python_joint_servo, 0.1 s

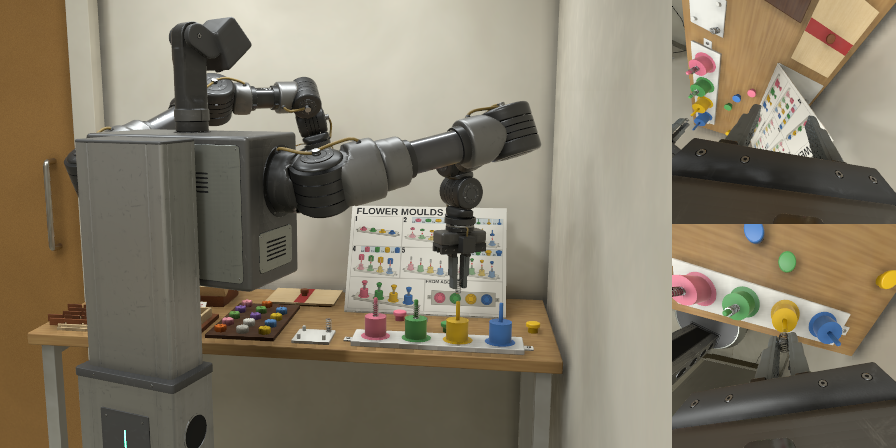R joints 111 50 -122 105 -71 10 -82, 501 -388 149, 0 1 -100, 70 -71 -1, 14. L joints 114 -4 -114 52 -68 36 91, 658 3 302, 11 -22 -97, 88 47 -1, 63. Torso joints 733. Base. Camera -1122 -854 574, 89 42 -17, 43 -90 -1
right.servo_j([1.946, 0.869, -2.126, 1.828, -1.247, 0.169, -1.430])
right.gripper.move(0.014)
left.servo_j([1.996, -0.073, -1.993, 0.911, -1.185, 0.633, 1.587])
left.gripper.move(0.063)
torso.move(0.733)
base.move(0.000, 0.000, 0.000)

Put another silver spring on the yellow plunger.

right.servo_j([1.929, 0.869, -2.129, 1.820, -1.236, 0.154, -1.436])
right.gripper.move(0.010)
